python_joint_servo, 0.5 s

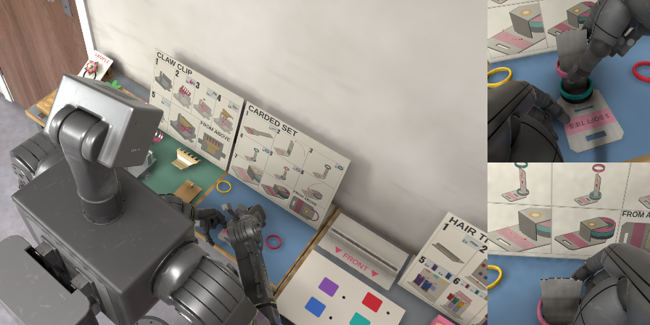R joints 12 25 -51 102 -2 -49 89, 459 -13 52, 12 58 -81, 97 -26 -4, 26, tips 13 13 105, 13 67 105, 5 37 57, -8 35 51, -18 34 46. L joints 0 25 -49 107 -3 -48 81, 378 10 17, 0 -55 -84, -98 -16 10, 39, tips 13 -4 104, 13 -74 105, 5 -37 62, -8 -34 55, -18 -33 50. Torso joints 834. Base. Camera -175 -412 1275, 51 33 -79, 62 -78 7
right.servo_j([0.210, 0.432, -0.889, 1.785, -0.029, -0.848, 1.557])
right.gripper.move(0.026)
right.move_thumb(0.013, 0.013, 0.105)
right.move_index(0.013, 0.067, 0.105)
right.move_middle(0.005, 0.037, 0.057)
right.move_ring(-0.008, 0.035, 0.051)
right.move_little(-0.018, 0.034, 0.046)
left.servo_j([0.006, 0.444, -0.856, 1.868, -0.048, -0.838, 1.413])
left.gripper.move(0.039)
left.move_thumb(0.013, -0.004, 0.104)
left.move_index(0.013, -0.074, 0.105)
left.move_middle(0.005, -0.037, 0.062)
left.move_ring(-0.008, -0.034, 0.055)
left.move_little(-0.018, -0.033, 0.050)
torso.move(0.834)
base.move(0.000, 0.000, 0.000)

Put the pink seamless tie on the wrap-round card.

right.servo_j([0.195, 0.416, -0.902, 1.705, -0.074, -0.773, 1.586])
right.gripper.move(0.011)
right.move_thumb(0.013, 0.015, 0.105)
right.move_index(0.013, 0.065, 0.105)
left.servo_j([0.008, 0.442, -0.856, 1.859, -0.038, -0.844, 1.413])
left.gripper.move(0.037)
left.move_index(0.010, -0.072, 0.105)
